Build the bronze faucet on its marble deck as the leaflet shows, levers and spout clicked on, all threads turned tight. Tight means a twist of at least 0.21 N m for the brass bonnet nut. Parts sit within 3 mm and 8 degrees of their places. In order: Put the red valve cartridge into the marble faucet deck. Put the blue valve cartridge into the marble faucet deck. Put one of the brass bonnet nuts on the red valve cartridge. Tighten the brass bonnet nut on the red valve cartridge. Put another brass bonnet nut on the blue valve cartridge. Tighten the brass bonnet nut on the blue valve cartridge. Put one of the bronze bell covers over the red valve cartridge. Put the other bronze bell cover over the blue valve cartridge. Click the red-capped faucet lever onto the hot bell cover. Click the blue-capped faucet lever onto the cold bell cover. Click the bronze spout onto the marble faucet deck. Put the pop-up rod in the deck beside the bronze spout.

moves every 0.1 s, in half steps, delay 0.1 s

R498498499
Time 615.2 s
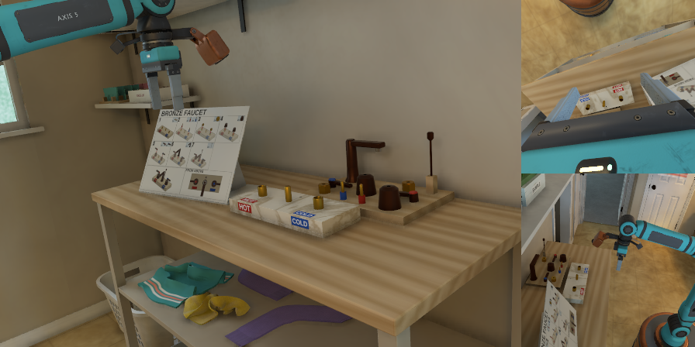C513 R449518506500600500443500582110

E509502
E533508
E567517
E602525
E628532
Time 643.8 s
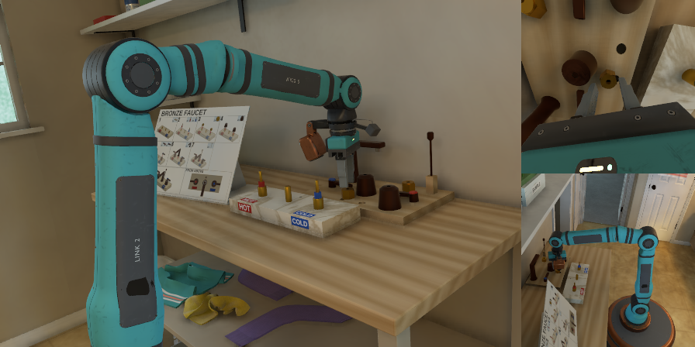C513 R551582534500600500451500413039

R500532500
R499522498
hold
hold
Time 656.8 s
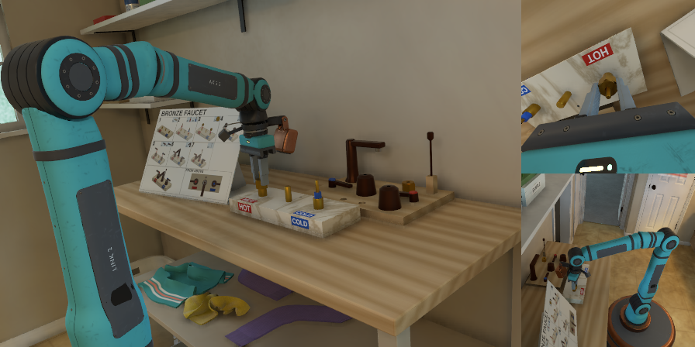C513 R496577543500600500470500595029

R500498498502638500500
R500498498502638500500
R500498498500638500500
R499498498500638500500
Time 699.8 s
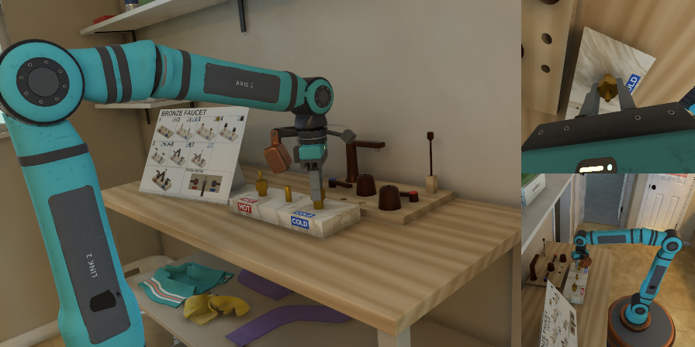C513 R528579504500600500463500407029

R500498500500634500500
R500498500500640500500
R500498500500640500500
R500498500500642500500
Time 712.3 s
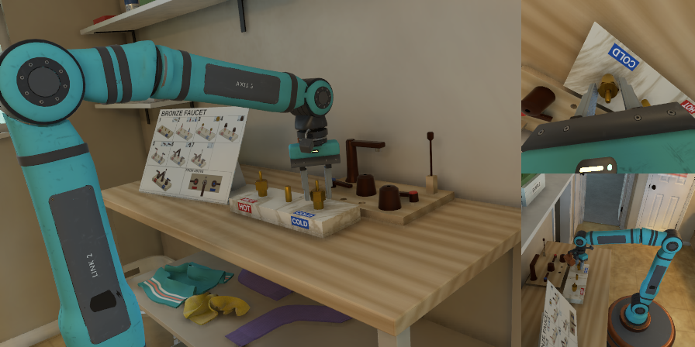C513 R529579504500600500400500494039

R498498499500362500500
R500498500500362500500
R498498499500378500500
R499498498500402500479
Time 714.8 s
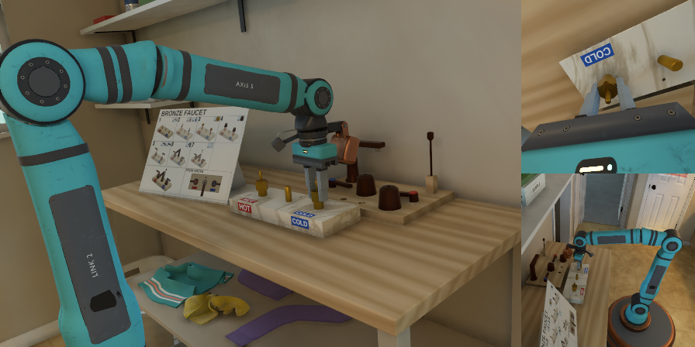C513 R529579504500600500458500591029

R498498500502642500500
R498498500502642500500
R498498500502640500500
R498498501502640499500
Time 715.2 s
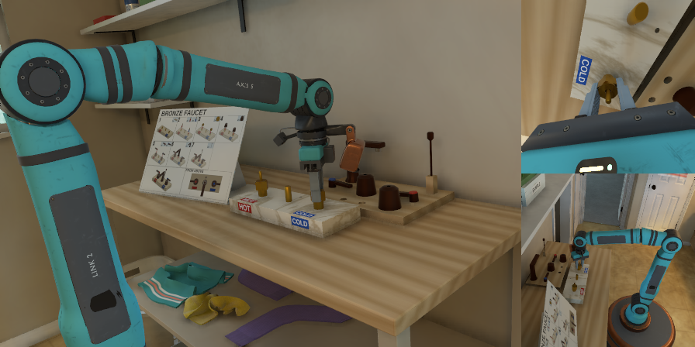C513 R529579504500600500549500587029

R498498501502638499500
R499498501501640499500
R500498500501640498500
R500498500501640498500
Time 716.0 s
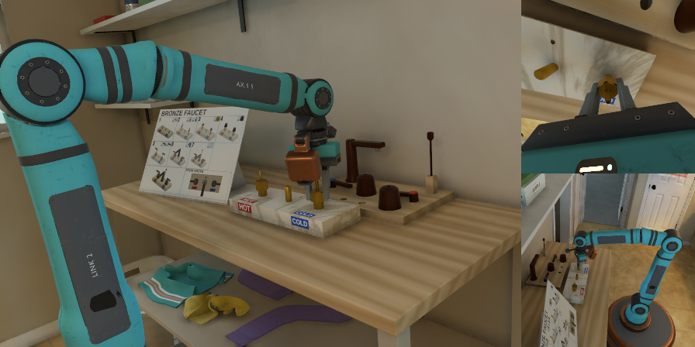C513 R528579504500600500586500448029

hold
hold
hold
R500498500501500499510
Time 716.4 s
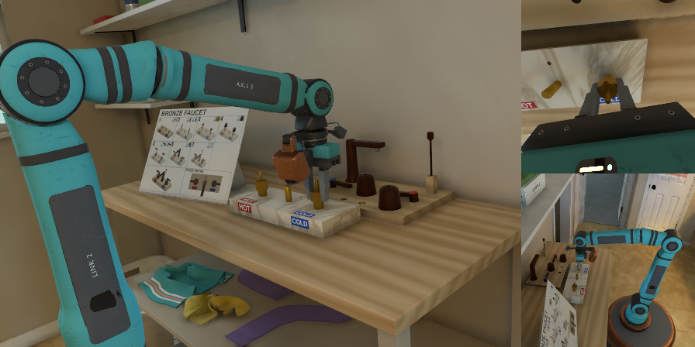C513 R528580504500600500574500433029

hold
hold
hold
R497496500500498500500
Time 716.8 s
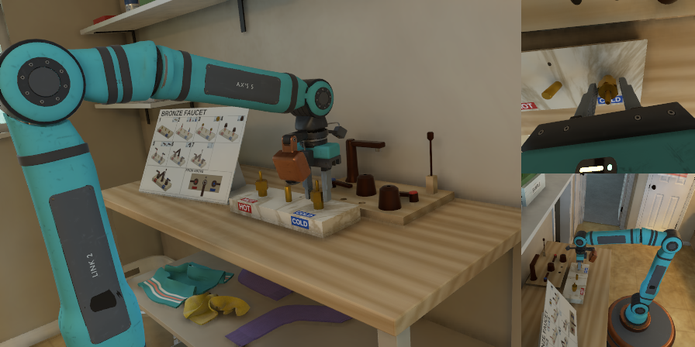C513 R529580504500600500574500433039

R497498500500480500500
R500498500500454500500
R499498498500416500500
R499498498499388498500
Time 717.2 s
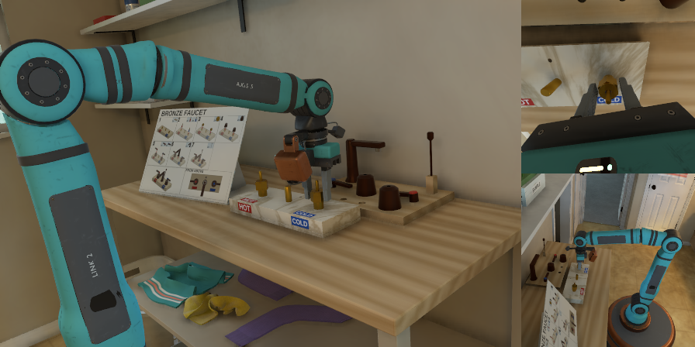C513 R529580505500600500581500441039

R497498499499368498500
R497498499499362498500
R500498500500360500500
R500498498500362500500
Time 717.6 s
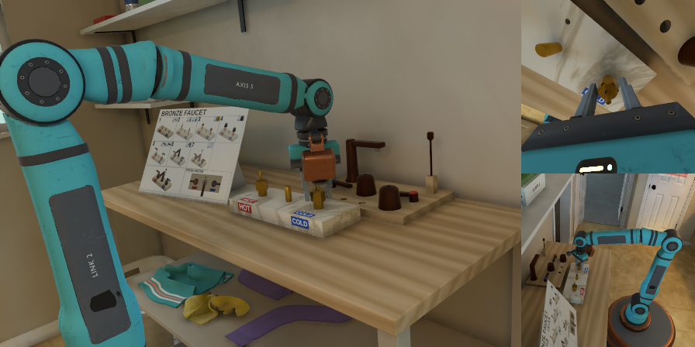C513 R529580505500600500600500509039

R498498499500362500500
R498498499500360500500
R497496500500360500500
R499498498500360500500
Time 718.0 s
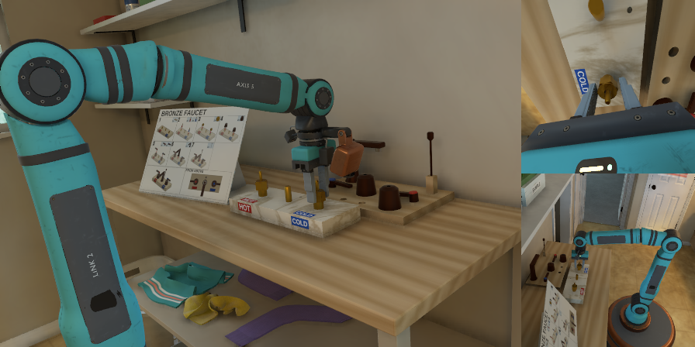C513 R529580505500600500560500580039

R499498498502362499500
R498498498502362498500
R498498498502360498500
R498498498500360498500
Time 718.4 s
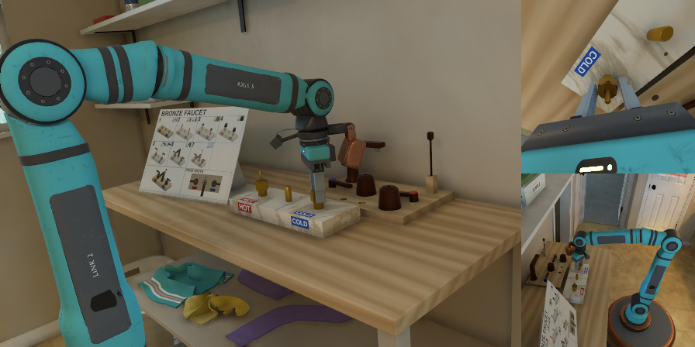C513 R529579505500600500471500596039

R499498497500360500500
R498498499500362500500
R499498499500362500500
R500498500500364500500
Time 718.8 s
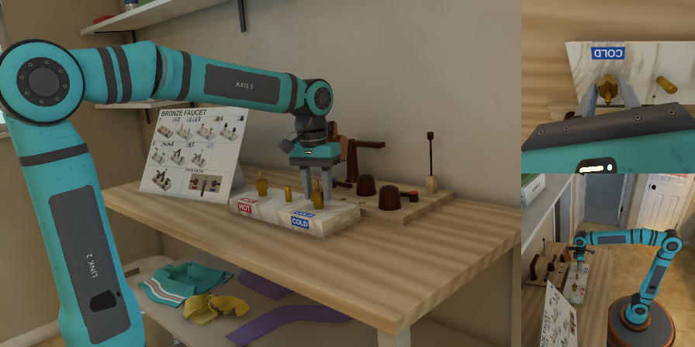C513 R529580504500600500414500551039

R500498500500382500500
R498498500500406500479
R498498498500444500500
R498496498500472500500
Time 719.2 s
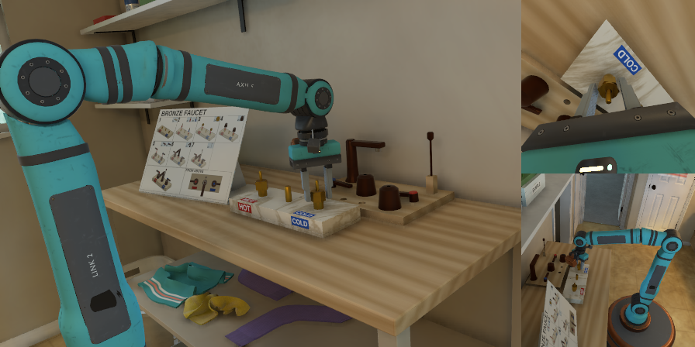C513 R528580505500600500403500476031

hold
R501496498500502500500
R501496498500522500500
R501496498500546500500
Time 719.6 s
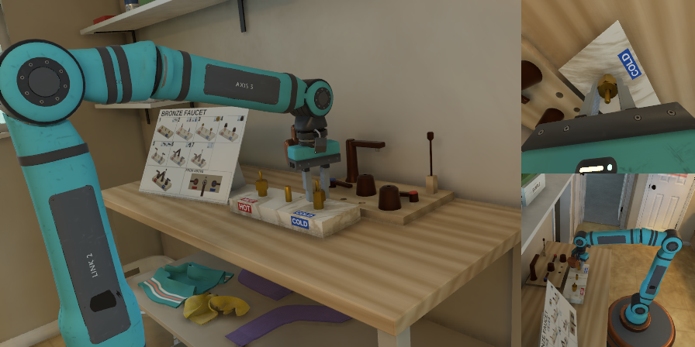C513 R528580505500600500405500469029

R501496498500582500500
R500496498500610500500
R500498498500628500500
R500498498500634500500
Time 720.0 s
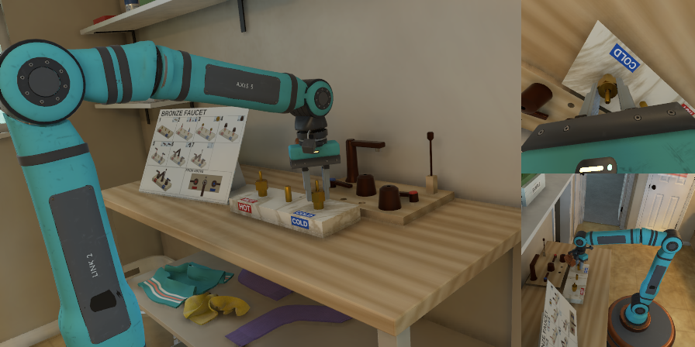C513 R529580505500600500401500517029

R499498498500636500500
R499498498500636500500
R499498498500634500500
R498498499500634500500
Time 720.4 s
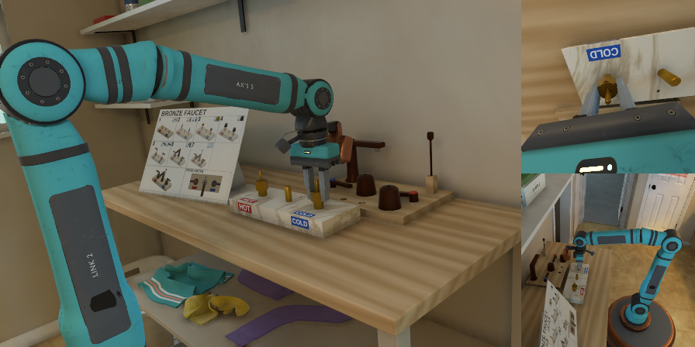C513 R529580505500600500437500577029

R498498499500634500500
R498498499502634501500
R498498500502634500500
R498498500502634500500
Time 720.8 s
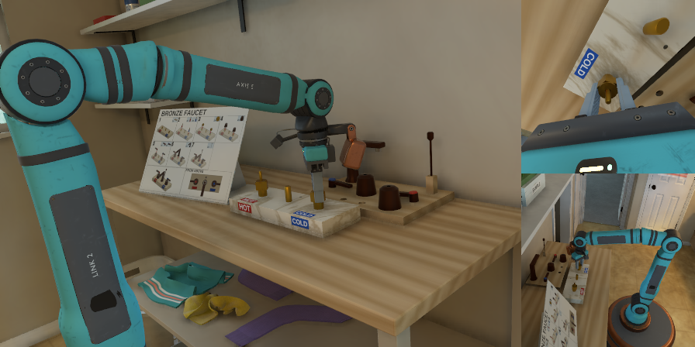C513 R529580504500600500522500598029

R498498501502636499500
R498498501502636499500
R499498501501634499500
R499498502503634500500
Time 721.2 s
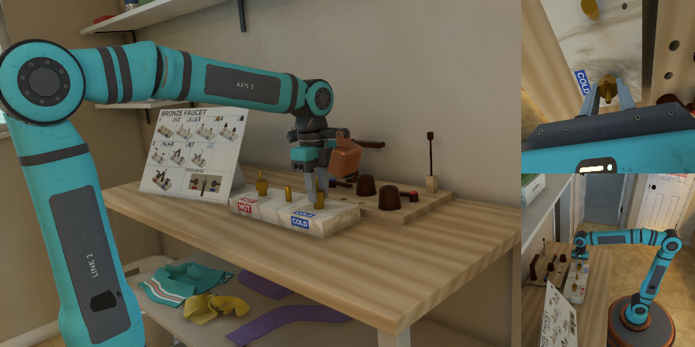C513 R529580504500600500580500560029

R499498502502634501500
R500498502502632500500
R500498502502614500500
R500498502502590500500
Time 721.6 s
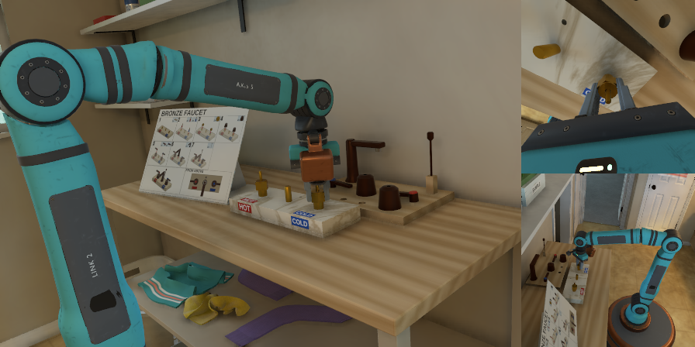C513 R528580504500600500597500475029

R501498502502554499500
R501498502502528499500
hold
hold
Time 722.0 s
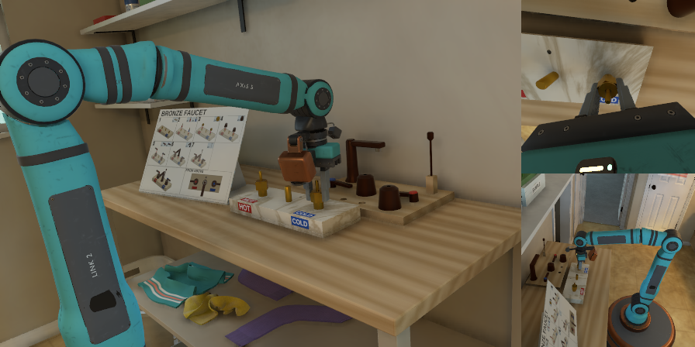C513 R528580504500600500584500446029

hold
R501498502502502499510
hold
hold
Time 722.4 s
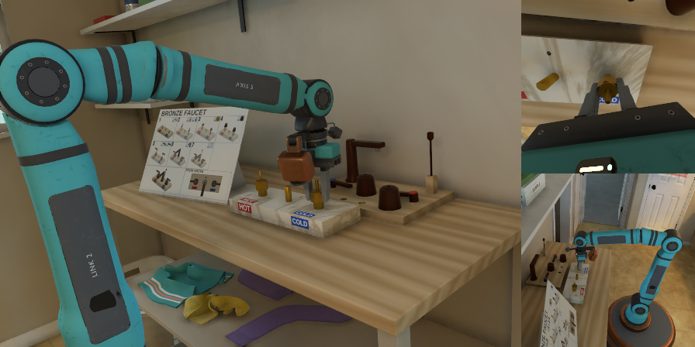C513 R529580504500600500584500445039

hold
R497496499
hold
hold
R499484498
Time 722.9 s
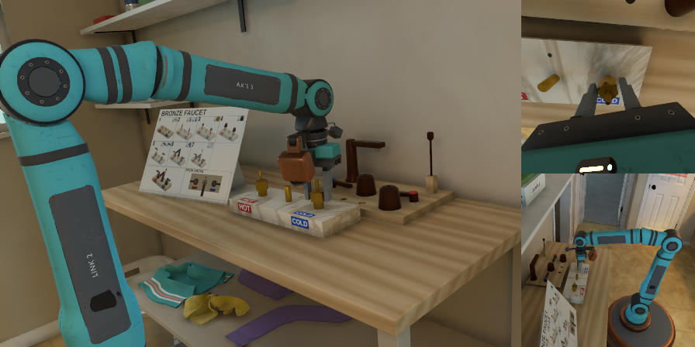C513 R529580505500600501584500445039

R499466498
R499438498
R503418498
R534414501
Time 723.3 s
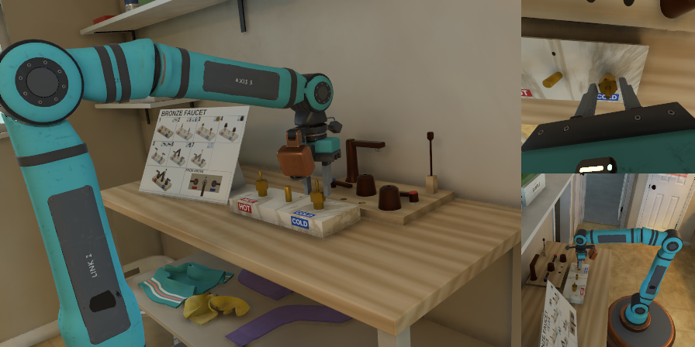C513 R529575504500600501584500445039

R572426503
R615454508
R641478508498500501523
R654498509
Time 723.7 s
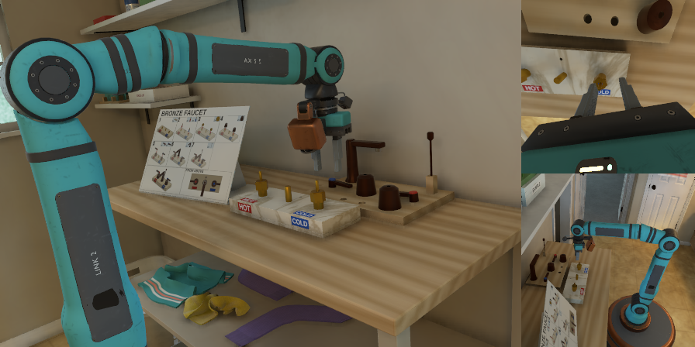C513 R538562505500600501584500445039

R650514507
R623538505
R588558502
R549562502
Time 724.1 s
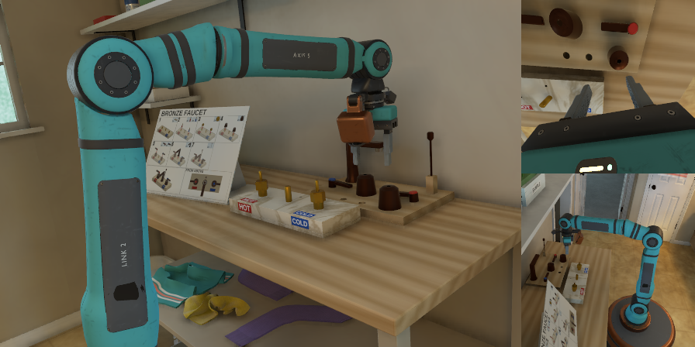C513 R564564507499600500584501445062

R520550501501500497500
R503528501
R497512499
hold
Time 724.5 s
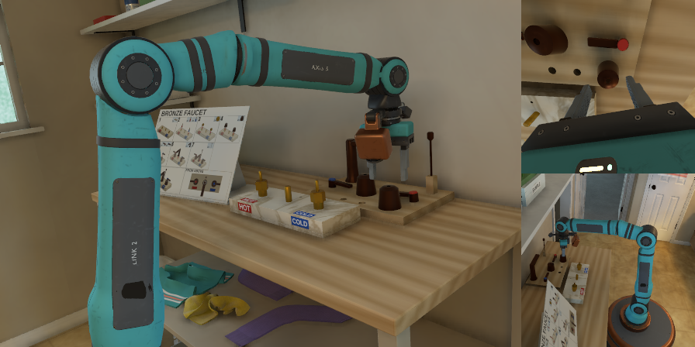C513 R570573507500600500584500445062

hold
hold
R498510501
R498522501
R498534501
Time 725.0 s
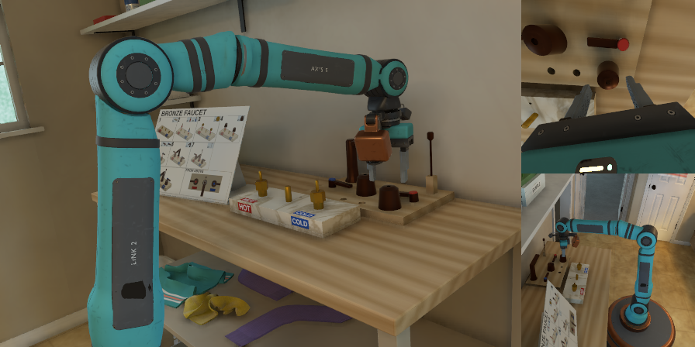C513 R570574507500600500584500445062

R497540499
R497538499
R497534499
R497522499
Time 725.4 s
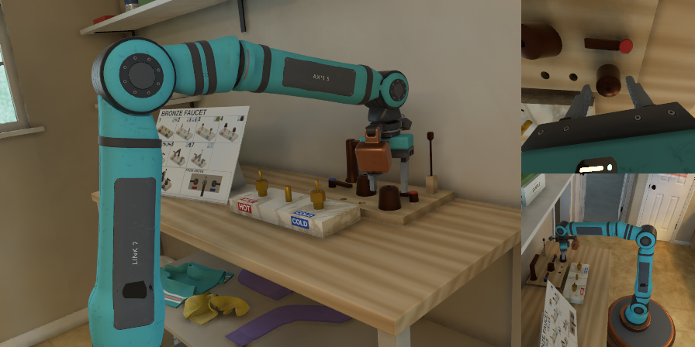C513 R570581507500600500584500445062

hold
hold
R499496498500500500474
hold
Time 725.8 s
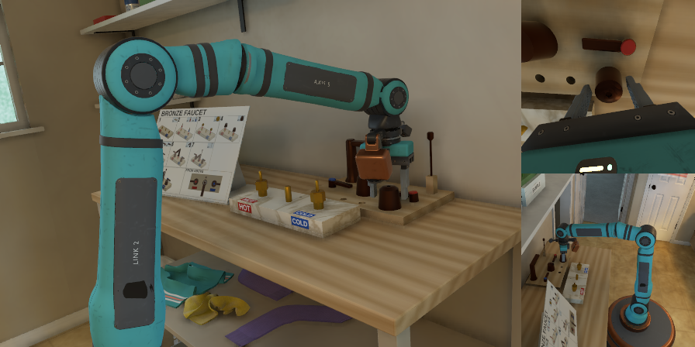C513 R570584507500600500584500445058

hold
hold
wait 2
R498484501
R498466501
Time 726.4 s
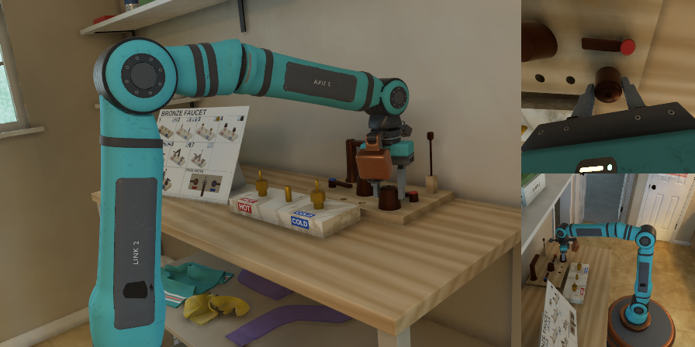C513 R570584507500600500584500445047

R496436501500498500500
R488412503500494500500
R470388512500490500500
R447378525500486500500
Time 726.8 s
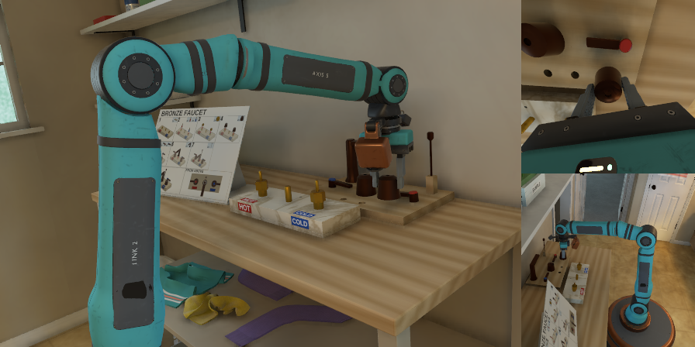C513 R570575507500600500584500446047

R416390540500482500500
R389414552500482500500
R370446563500480500500
R361468567500482500500
